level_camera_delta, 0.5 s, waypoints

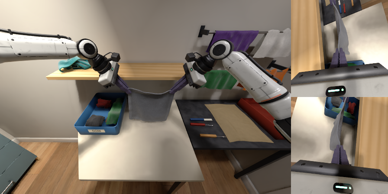R 146 297 436, -45 85 28, 1 -31 95, 3. L -93 297 438, 45 85 27, -1 30 -95, 3. Base. Head 0 38. Camera 577, 0 61 79, 100 0 0

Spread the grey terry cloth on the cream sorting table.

R502557472504500499497 L498557471504499501498
